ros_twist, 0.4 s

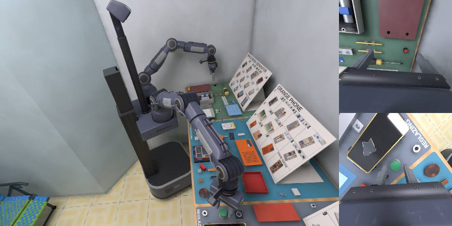R 56 -832 50, -16 -8 -98, -43 90 0, 42. L 616 73 123, 0 0 -100, 42 91 0, 110. Base. Camera -136 -1088 766, 21 79 -57, 91 -37 -19

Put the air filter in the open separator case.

right_twist: {linear: {x: -0.009, y: -0.003, z: -0.049}, angular: {x: 0.00, y: 0.00, z: 0.00}}
right_gripper: {position: 0.042}
left_twist: {linear: {x: 0.000, y: 0.000, z: 0.000}, angular: {x: 0.00, y: 0.00, z: 0.00}}
left_gripper: {position: 0.110}
cmd_vel: {linear: {x: 0.000, y: 0.000}, angular: {z: 0.000}}
